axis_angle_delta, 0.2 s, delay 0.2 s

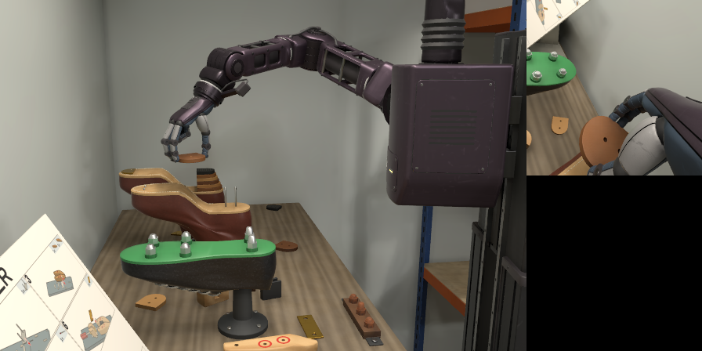R 505 -113 278, 0 0 -100, 74 67 0, 54, tips 13 6 105, 20 72 105, 6 73 105, -9 35 47, -18 35 43. Base. Camera 229 853 456, 13 -97 -22, -99 -13 -1

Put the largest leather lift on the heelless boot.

position: -2.0 -1.2 -0.2; rotation: -0.02 0.00 1.00 17.9; gripper: 3.9; thumb: 0.2 2.3 -0.3; index: -0.1 -1.3 -0.1; middle: 0.0 -1.0 -0.1; ring: 0.0 0.0 0.0; little: 0.1 -0.1 0.1
base: 0.0 0.0 0.0
